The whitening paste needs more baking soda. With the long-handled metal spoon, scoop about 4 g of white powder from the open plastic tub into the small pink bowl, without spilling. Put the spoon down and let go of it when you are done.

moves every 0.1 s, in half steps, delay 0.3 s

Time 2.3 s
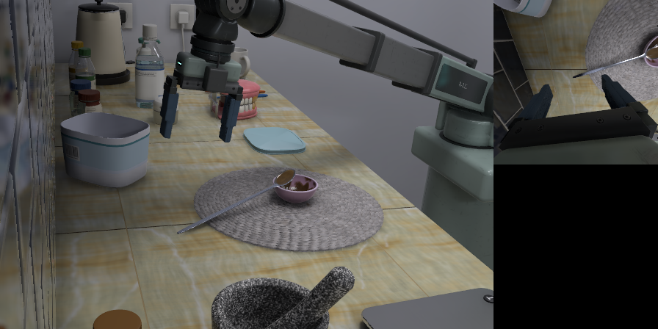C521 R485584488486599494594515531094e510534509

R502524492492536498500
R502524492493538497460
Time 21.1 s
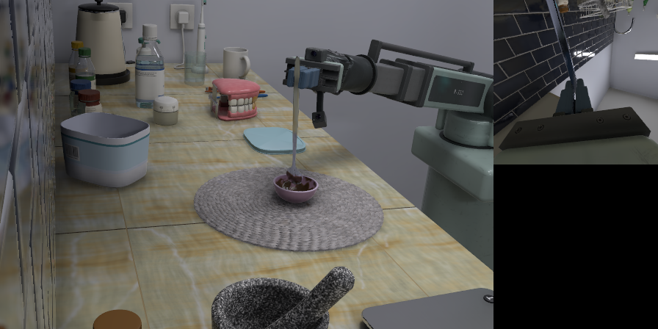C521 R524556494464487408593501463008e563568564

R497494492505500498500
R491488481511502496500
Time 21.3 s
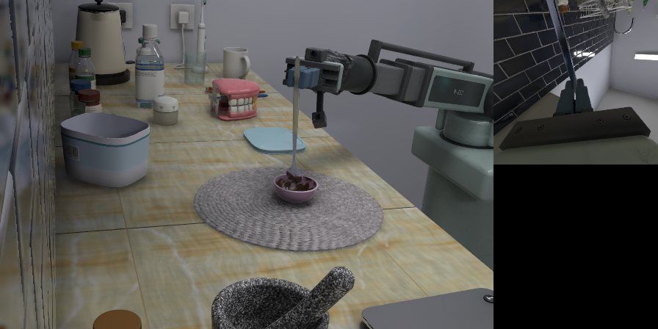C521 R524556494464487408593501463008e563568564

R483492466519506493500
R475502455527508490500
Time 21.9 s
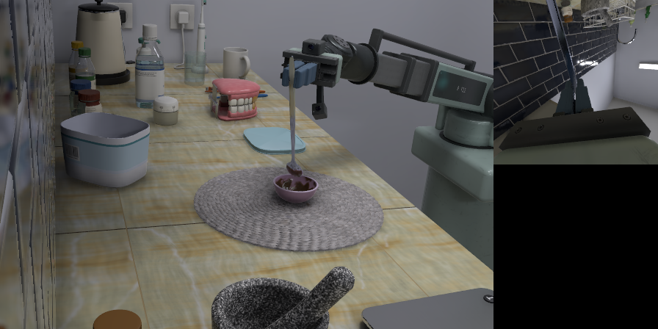C521 R519556485459507409591502459008e560558554

R461534464532514484500
R459540470530514483500
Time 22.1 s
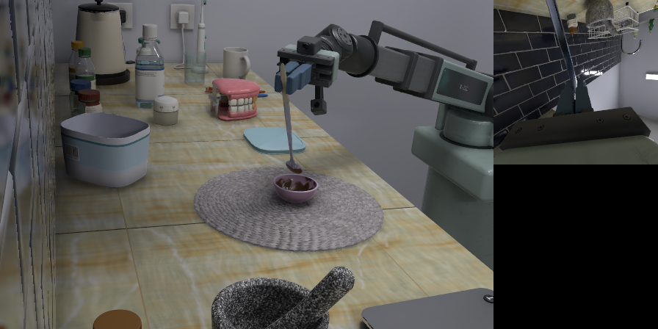C521 R516557481456517412590502456008e558553547

R459544474531514481500
R461546480531514481500
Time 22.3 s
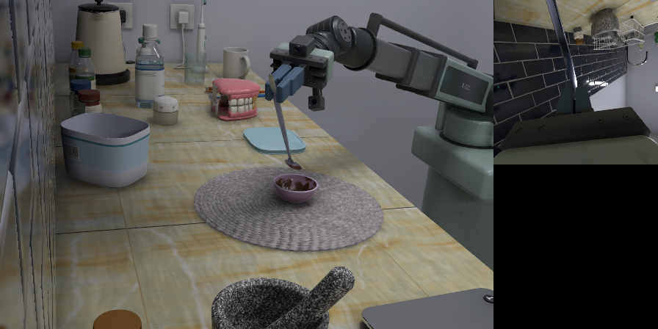C521 R513560477454530416588503453008e555549541

R461548484529514480500
R463550489527514480500
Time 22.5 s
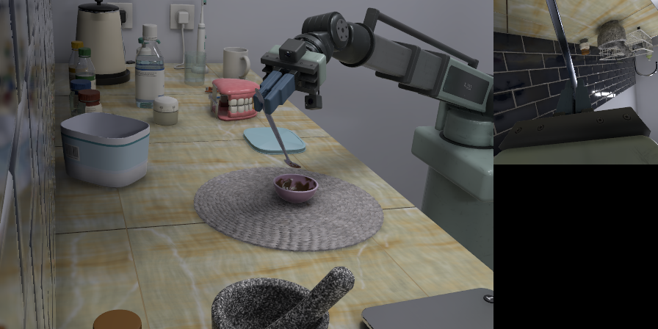C521 R508565474452542423586502448008e551547534

R463554494527514480500
R464556497528514478500
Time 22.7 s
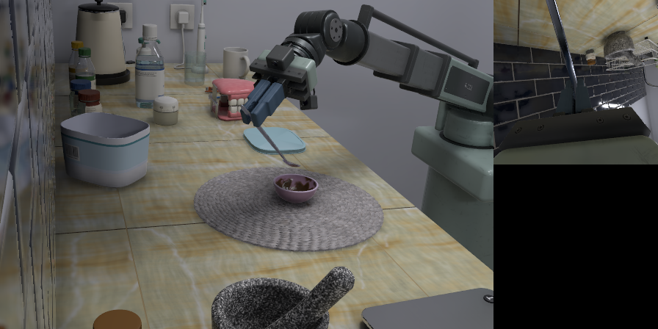C521 R504570472452554431583502444008e547546528

R466558502528516478500
R470558508526514477500
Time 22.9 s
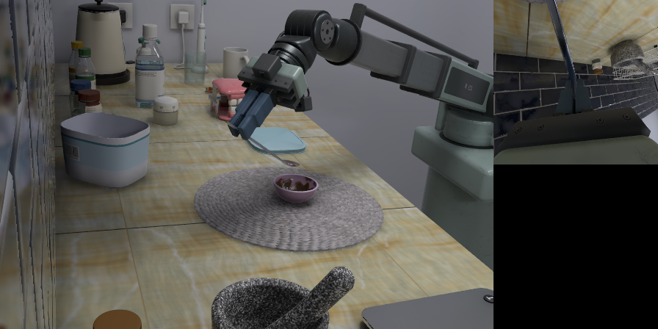C521 R500575471453564439580502440008e542546522

R470562513524514476500
R473562516524514476500
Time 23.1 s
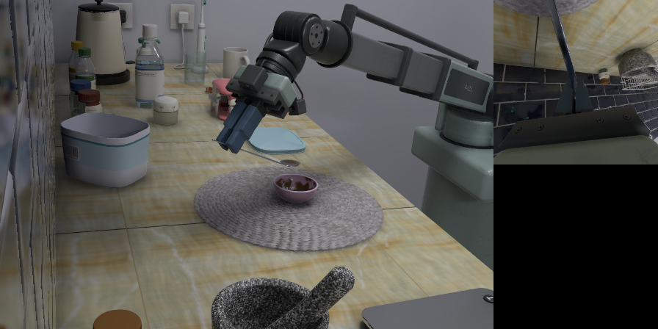C521 R496582471456573449577501436008e537546517

R478564519525514474500
R482568520523516473500
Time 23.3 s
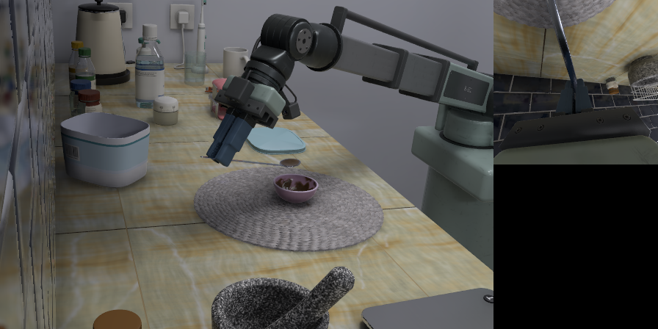C521 R492590472461583460572501431008e531548513

R486576525522514473500
R489584528522514473500
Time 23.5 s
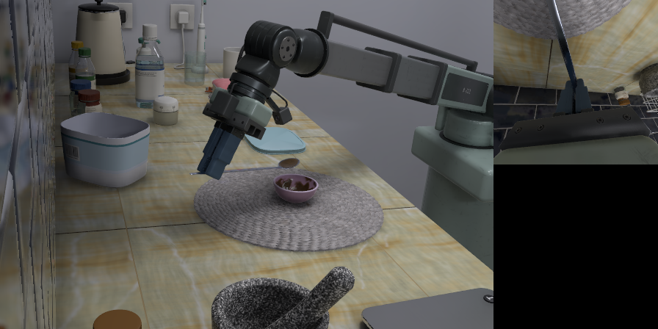C521 R490595474465588468570501428008e525551509

R495572520516510481500
R500556509510504489500
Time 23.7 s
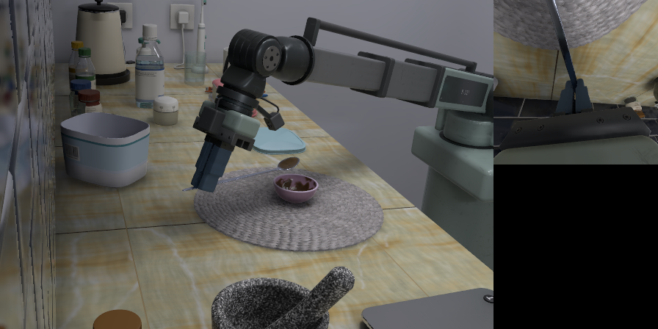C521 R488602476473593477565500424008e519555506

R503534503505500494500
R502518501
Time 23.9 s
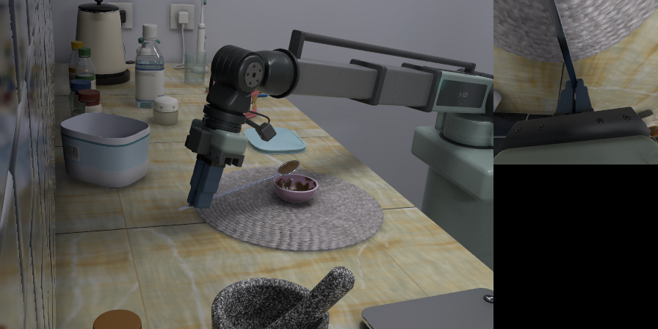C521 R487613479482597486561500421008e515561504

hold
hold
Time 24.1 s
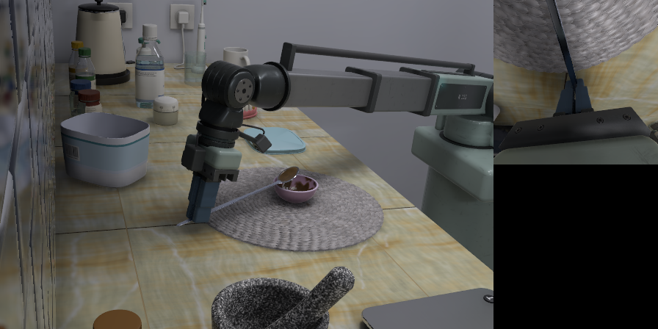C521 R487617479484598488561500421008e514564504

hold
hold
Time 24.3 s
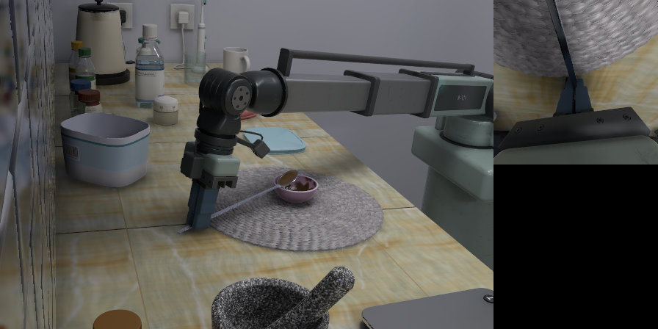C521 R487618479485598488561500421008e514565504

R500500500
hold
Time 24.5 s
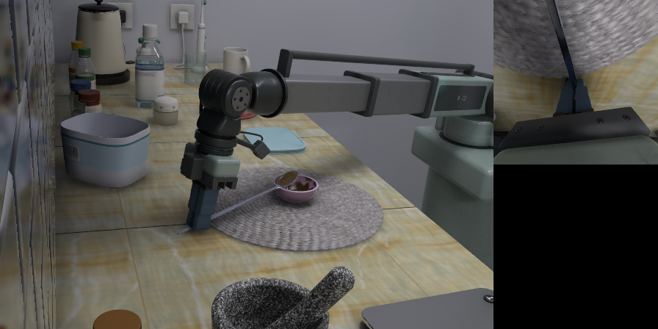C521 R487618479485598488561500421008e514565504

hold
R500500500500500500520
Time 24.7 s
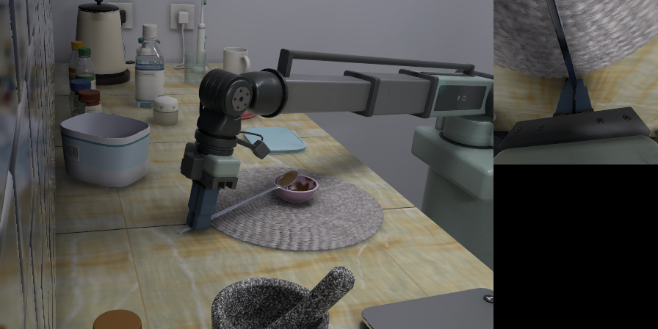C521 R487618479485598488561500421008e514565504

hold
hold
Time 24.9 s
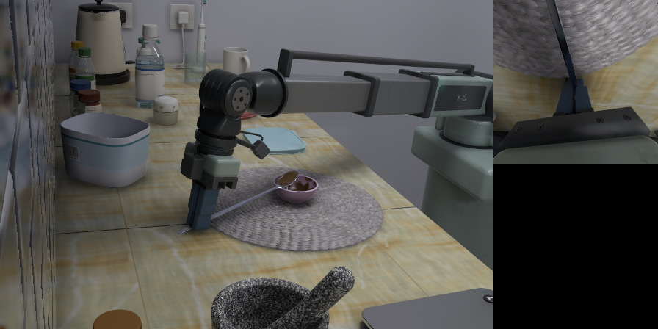C521 R487618479485598488561500421008e514565504

hold
hold
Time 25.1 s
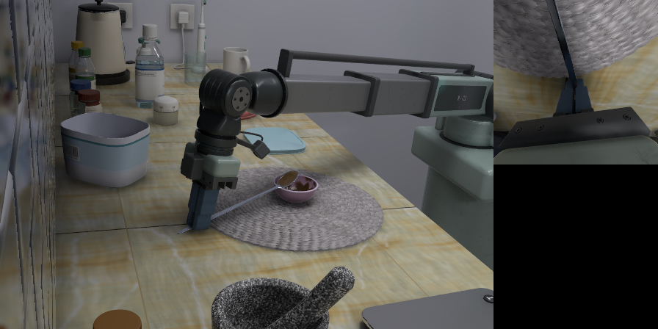C521 R487618479485598488561500421008e514565504

hold
R500496500
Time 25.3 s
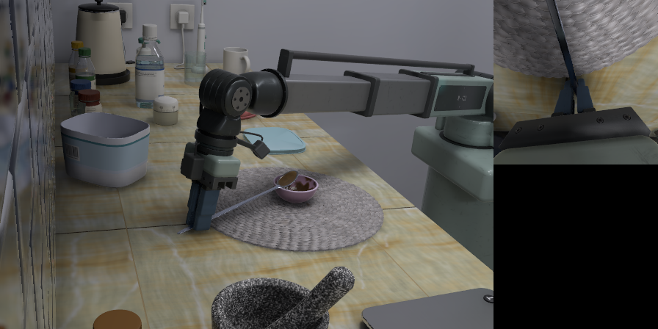C521 R487618479485598488561500421021e514565504

R500484500
R502466501500500500540
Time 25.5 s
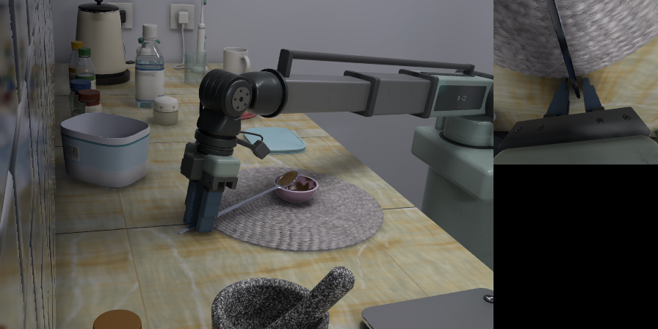C521 R487618479485598488561500421028e514565504

R506442505500500500540
R510424511500500500540
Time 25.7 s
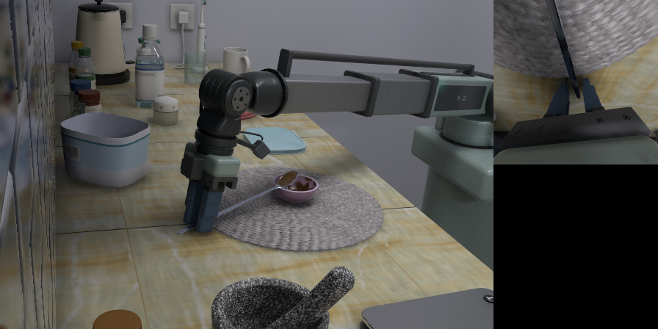C521 R487617479485598488561500421028e514564504

R518412519500500500540
R524414524500500500540
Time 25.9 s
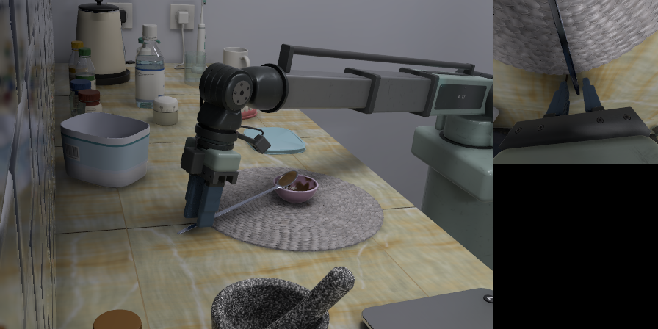C521 R488613480485598488561500421028e514559504

R529422527500500500540
R529432529500500500540
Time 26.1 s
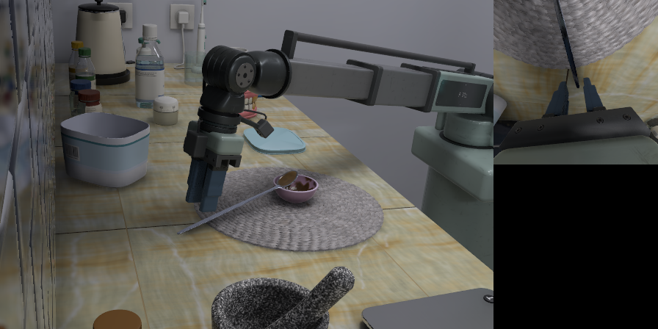C521 R489604481485598488561500421040e516550506

R522452524
R515472516
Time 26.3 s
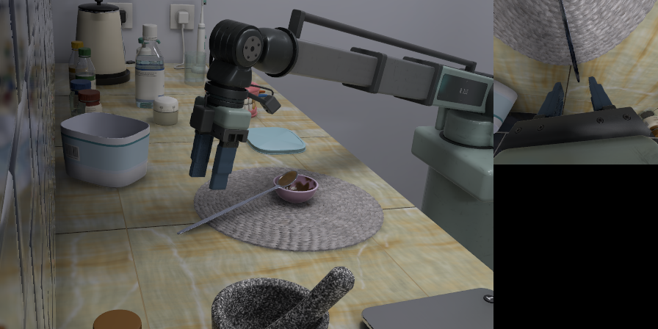C521 R492595484485598488561500421058e519543509

R506490505
hold
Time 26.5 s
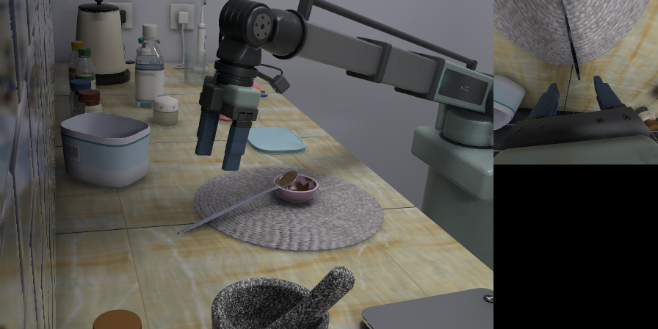C521 R495588487485598488561500421076e521537511

hold
hold
